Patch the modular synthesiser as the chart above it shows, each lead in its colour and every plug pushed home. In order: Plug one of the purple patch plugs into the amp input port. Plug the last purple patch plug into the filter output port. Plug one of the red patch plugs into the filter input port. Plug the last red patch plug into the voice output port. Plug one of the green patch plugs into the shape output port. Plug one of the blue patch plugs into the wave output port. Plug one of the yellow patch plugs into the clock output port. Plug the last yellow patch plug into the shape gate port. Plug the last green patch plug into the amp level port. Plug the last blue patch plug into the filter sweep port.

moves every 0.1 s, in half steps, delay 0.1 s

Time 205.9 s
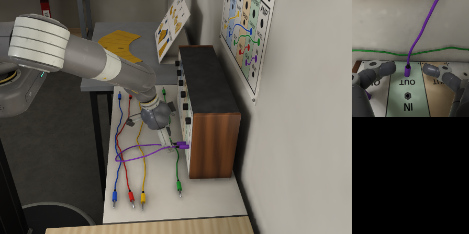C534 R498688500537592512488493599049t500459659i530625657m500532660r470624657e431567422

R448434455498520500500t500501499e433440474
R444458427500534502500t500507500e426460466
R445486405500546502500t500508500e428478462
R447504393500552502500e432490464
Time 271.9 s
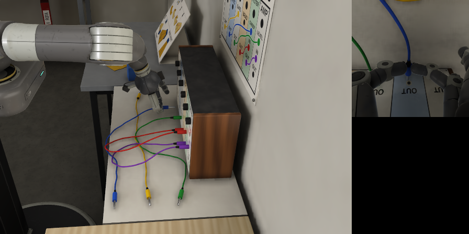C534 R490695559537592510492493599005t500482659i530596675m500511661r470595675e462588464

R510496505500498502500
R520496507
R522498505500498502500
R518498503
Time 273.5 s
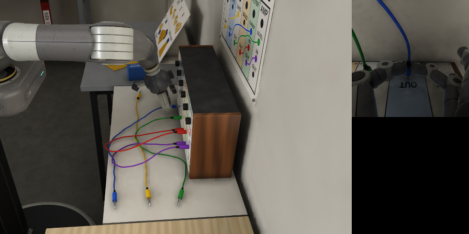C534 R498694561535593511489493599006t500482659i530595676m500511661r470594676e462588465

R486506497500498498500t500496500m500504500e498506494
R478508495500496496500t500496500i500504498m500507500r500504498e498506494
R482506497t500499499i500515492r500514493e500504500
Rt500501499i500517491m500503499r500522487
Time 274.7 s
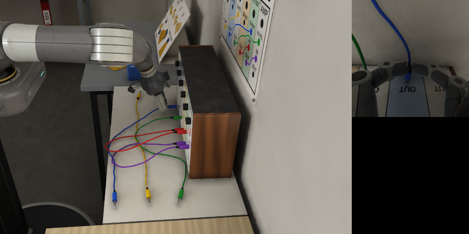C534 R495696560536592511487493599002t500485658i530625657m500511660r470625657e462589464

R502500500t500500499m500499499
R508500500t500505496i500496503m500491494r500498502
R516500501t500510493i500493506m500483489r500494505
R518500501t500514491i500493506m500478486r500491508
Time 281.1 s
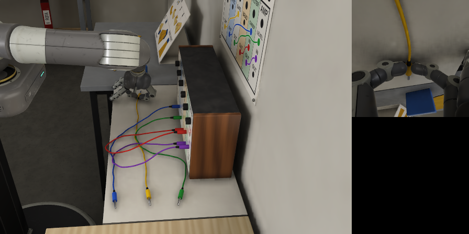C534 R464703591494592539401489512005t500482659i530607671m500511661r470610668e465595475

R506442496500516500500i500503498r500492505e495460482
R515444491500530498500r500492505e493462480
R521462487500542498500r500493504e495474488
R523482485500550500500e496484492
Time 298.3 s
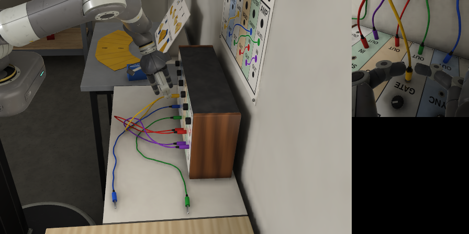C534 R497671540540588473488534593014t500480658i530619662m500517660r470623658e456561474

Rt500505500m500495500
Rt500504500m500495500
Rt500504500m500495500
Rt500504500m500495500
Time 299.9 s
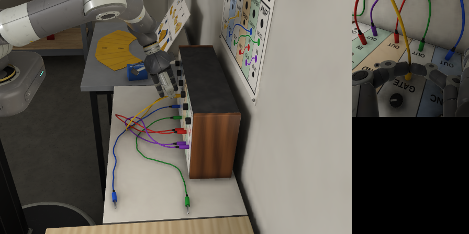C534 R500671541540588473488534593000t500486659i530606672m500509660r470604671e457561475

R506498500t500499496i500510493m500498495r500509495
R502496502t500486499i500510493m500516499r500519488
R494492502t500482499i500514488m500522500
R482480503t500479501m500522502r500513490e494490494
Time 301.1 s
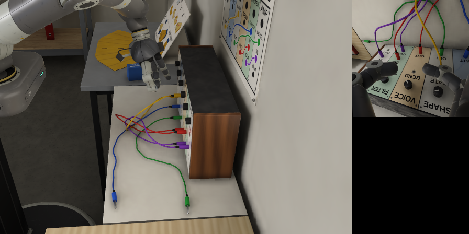C534 R485655519523592467521528594043t500466657i530621660m500532660r470625657e444551452

R472528386510556509500e461524406
R474534386510556509500e457530406
R476534387510554509500e449532407
R480534389512554507500e441534409
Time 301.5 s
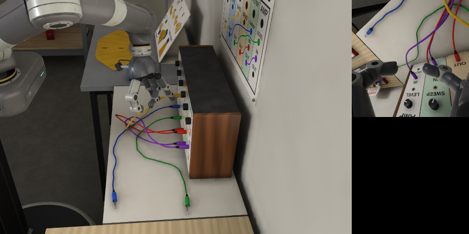C534 R478661494503595469557524579043t500466657i530621660m500532660r470625657e434557431

R482534389512554505500e432536412
R486536387512554503500e428540418
R492538389512554501500e426540426
R510540392512554501500e435544439
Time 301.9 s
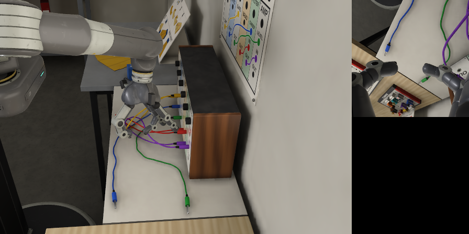C534 R474669469489598481584519551043t500466657i530621660m500532660r470625657e417566412

R534546396512552499500e456554454
R553550401512550497500e476560467
R559552409510546497500e487562475
R548552434506534496500e499554486
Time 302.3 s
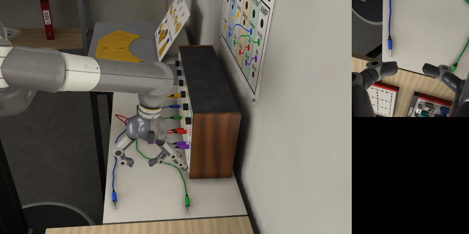C534 R482679446485599496598515515043t500466657i530621660m500532660r470625657e411579404

R530550470502516496500e506542494
R514538495500504498500
hold
R502502502
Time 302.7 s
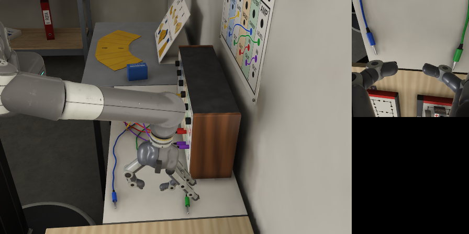C534 R488689440486599501599514503043t500466657i530621660m500532660r470625657e412585404

hold
hold
R498516500498500500500
R494534500
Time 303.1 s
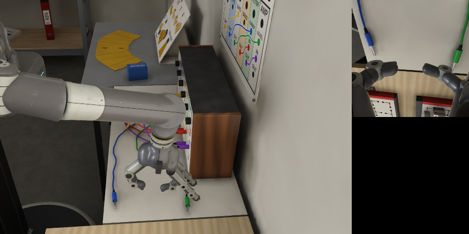C534 R488689440486599500599514503043t500466657i530621660m500532660r470625657e413586404

R496542500
R500538500e504528498
R500534500e502524498
R494530500e500520498
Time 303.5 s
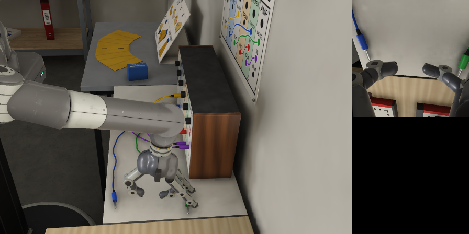C534 R487698440486599499599514503043t500466657i530621660m500532660r470625657e414591404

R470518500e481510489
R444504499i500505496e457492480
R432498496i500506494e447486477
R436496497i500503497e453488482
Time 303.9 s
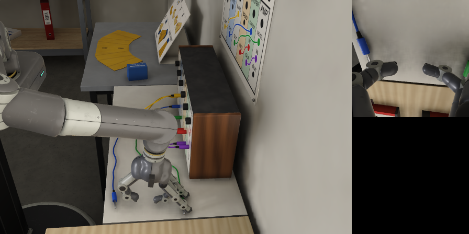C534 R479701440487599499599514503043t500466657i530623658m500532660r470625657e406591400

R468474500498500500500e470478490
R506454504494498498500i500499501e500468504
R549458519483496487500e537468520
R579472530469496476500e562470531
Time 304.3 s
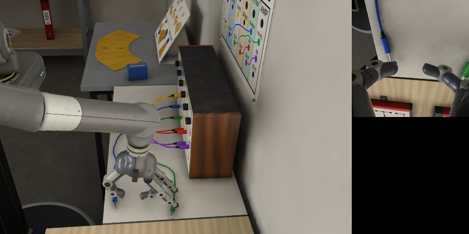C534 R475695440490599495599511504043t500466657i530625656m500532660r470625657e405585400

R590480535464496470500e580472544
R588484535464494470500e585476553
R569490530471494476500
R549492521479496483500
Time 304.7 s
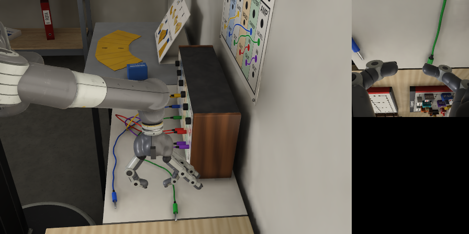C534 R494690447510595470599491507043t500466657i530625657m500532660r470625657e422580410

R526496509489498489500
hold
R500500500
hold
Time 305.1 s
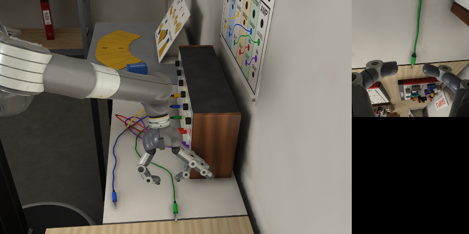C534 R499690448516592464599486509043t500466657i530625657m500532660r470625657e425579413

R502502498t500505500m500496500
R507512488500502502500t500506500m500495500
R515522477
R522528467500504504500t500504500m500495500
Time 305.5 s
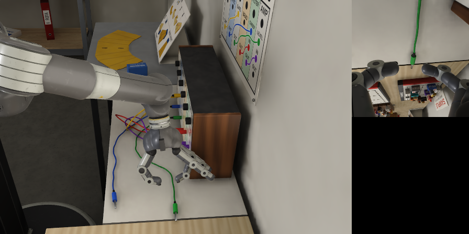C534 R500692446515592463599487508035t500470657i530625657m500528660r470625657e426581413

R522532465500504504500m500495500
R517536473500502502500t500502500m500495500e506532498
R513536481500502502500t500503500m500495500e506534498
R507534490t500503500m500495500
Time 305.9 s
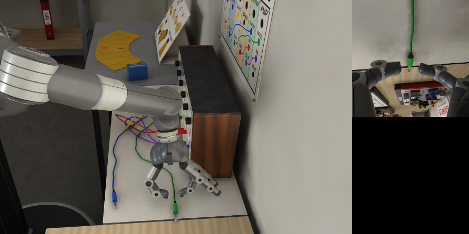C534 R504699440512592463599490506027t500473658i530625657m500523660r470625657e428587413

R502530498t500504500m500495500
R500518500t500504500m500495500
Rt500504500m500495500
Rt500504500m500495500
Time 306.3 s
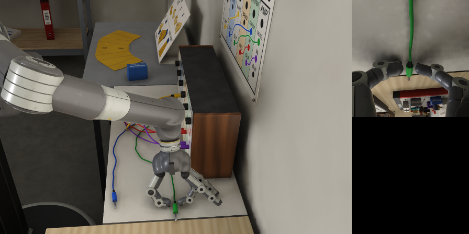C534 R505704439511592463599490505017t500476658i530625657m500517660r470625657e429590414

Rt500504500m500495500
Rt500504499m500495500
Rt500505499m500495500
Rt500505500m500495500
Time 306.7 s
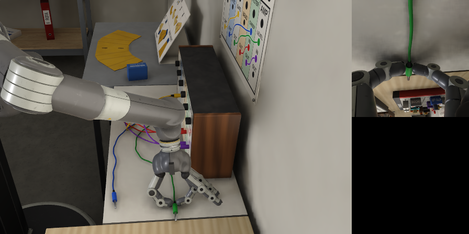C534 R505704439511592463599490505008t500481658i530625657m500511660r470625657e429590414

Rt500500499m500499500
Rt500502498i500497503m500494496r500498502
Rt500503497i500494505m500493495r500496503
Rt500506497i500493506m500491495r500495504
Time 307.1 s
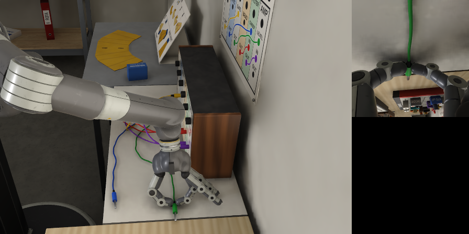C534 R505704439511592463599490505006t500481658i530624658m500511660r470624658e429590414

Rr500496503
Rt500507497i500495504m500490495r500493505
Ri500495503r500492506
R500496500t500507497i500496503m500488494r500493505
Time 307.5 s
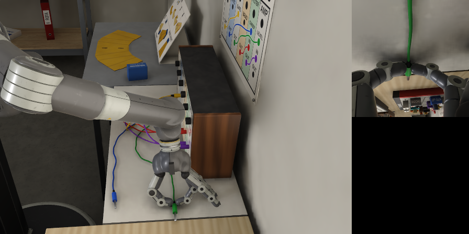C534 R505704439511592463599490505006t500481658i530617664m500511660r470617663e429590414

R500476500t500508496i500496503m500488493r500495504
R496454502500498500500i500496503m500487493r500496503
R476436505500490502500e473452489
R451428509500480506500t500509495i500497502m500486491r500497502e459440484
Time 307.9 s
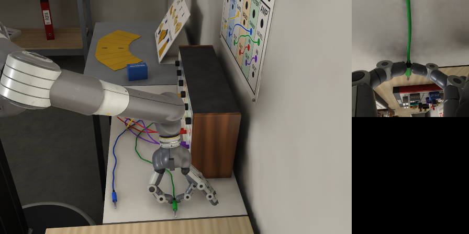C534 R504697439512592463599490507006t500481658i530611668m500511661r470610668e426583413

R421434518497468510500e445430481
R400446527497458512500t500510494i500497502m500484490r500498501e439428485
R410450537495454514500e450430495
R432450542493450516500t500511494i500497502m500483489r500497501e468434508
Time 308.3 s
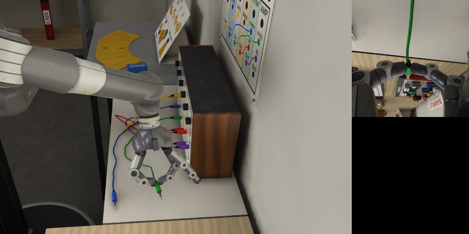C534 R486683444516592465594497534006t500481658i530609669m500510661r470608670e413567410

R459450548491448516500m500482489r500496502e487440521
R479450549491450516500t500512493i500498501m500482488r500496502
R493454552491448514500
R503460550491448512500t500513492i500498501m500480487r500497502
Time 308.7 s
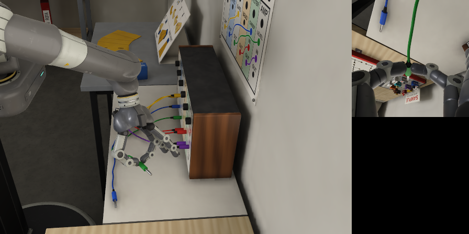C534 R478672455520592466573509567006t500481659i530606671m500510661r470604672e412554415

R515470549489450509500i500497502r500497502e518468533
R525478551487450509500t500514492i500496502m500479486r500497502e528478534
R531482552488448507500e530480536
R531482550488448505500t500515491i500497501m500478485r500497501e526480535
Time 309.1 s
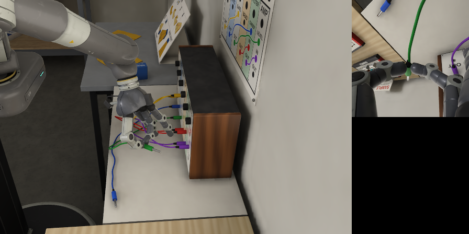C534 R483666466527591467540521589006t500481659i530602673m500510661r470601674e417548423

R530484548486450503500i500496502m500477484r500497501e524482535
R532488548486452501500t500516490i500495502m500476483r500496501e524486533
R534504542488458501500e529498526
R534520534492466502500e535514520
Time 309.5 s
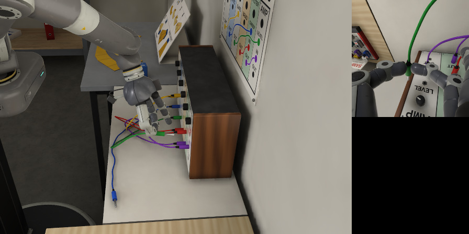C534 R490663477537588469504531595006t500482659i530597675m500511661r470596675e423545430

R531534518496482500500i500498501r500499501e534524510
R522538505e530528504
R510524503
R502506500
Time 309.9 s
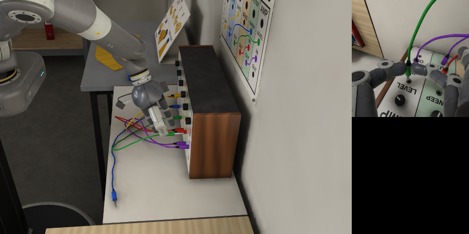C534 R496670480539587471493534594006t500482659i530595676m500511661r470595676e430550432

hold
hold
hold
R512498503
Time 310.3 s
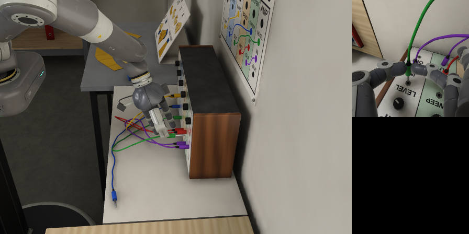C534 R496670480540587471493534594006t500482659i530595676m500511661r470595676e429550432

R522498505500500502500
R522498505
R518500503
R516498501
